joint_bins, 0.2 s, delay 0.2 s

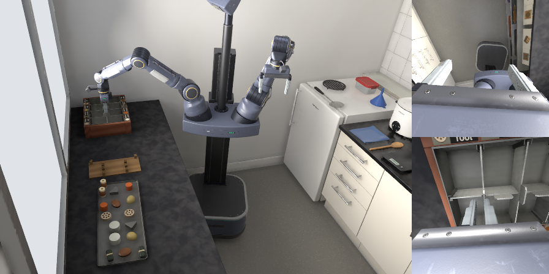R joints 70 33 -38 76 27 58 -38, 31 -714 133, 0 0 -100, -95 -31 0, 14. L joints -19 15 3 60 -21 111 15, 428 208 517, 0 0 -100, 0 -100 0, 110. Torso joints 563. Base. Camera 1940 -110 1248, -83 1 -56, -2 100 5

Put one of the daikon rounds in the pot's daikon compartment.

99 123 125 137 118 122 157 121 128 128 128 128 128 128 128 255 128 128 128 128
